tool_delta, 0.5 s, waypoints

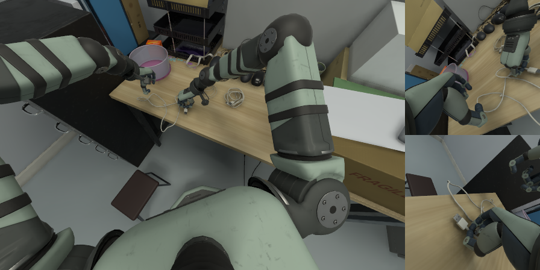R -82 525 438, -4 100 -1, -100 -4 8, 0, tips 15 33 90, 16 44 92, 5 38 53, -8 36 47. L -212 405 440, 0 100 -2, -22 -2 -97, 22, tips 14 -15 90, 13 -63 91, 5 -36 62, -8 -34 55. Camera 1282, 0 88 47, 100 0 0

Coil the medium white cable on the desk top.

R517438439502500456500t502514491i503486490m500500500r500500500 L500501500500500500501t500500500i500500500m500500500r500500500
